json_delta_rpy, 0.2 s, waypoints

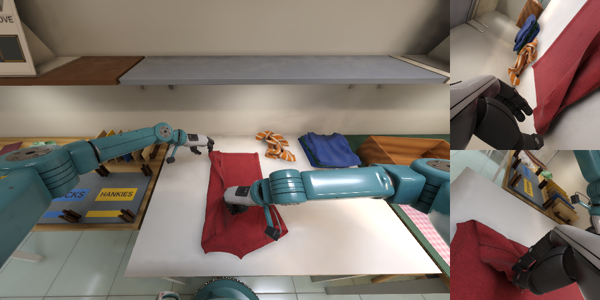R 358 -33 856, 0 0 -100, 44 90 0, 0, tips 15 41 124, 23 52 126, 5 40 122. L 635 94 843, 32 -13 -94, -26 94 -22, 32, tips 15 -23 125, 21 -70 126, 4 -70 125. Base. Head 0 46. Camera 158 0 1340, 70 0 -72, 0 -100 0

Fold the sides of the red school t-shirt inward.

{"right": {"position": {"x": -1.4, "y": 17.8, "z": 19.7}, "rotation": {"roll": 0.1, "pitch": 0.0, "yaw": -0.4}, "thumb": {"thumb_x": 4.3, "thumb_y": 30.5, "thumb_z": -15.3}, "index": {"index_x": -4.5, "index_y": -23.0, "index_z": -11.2}, "middle": {"middle_x": 0.7, "middle_y": -3.6, "middle_z": -2.3}}, "left": {"position": {"x": -0.6, "y": 1.2, "z": 1.8}, "rotation": {"roll": 0.5, "pitch": 1.0, "yaw": -0.2}, "thumb": {"thumb_x": 0.1, "thumb_y": 0.1, "thumb_z": 0.0}, "index": {"index_x": 0.1, "index_y": 0.7, "index_z": 0.3}, "middle": {"middle_x": 0.0, "middle_y": -0.1, "middle_z": 0.0}}, "base": {"forward": -0.1, "left": 0.0, "turn_left": 0.0}, "head": {"pan": 0.0, "tilt": -0.2}}
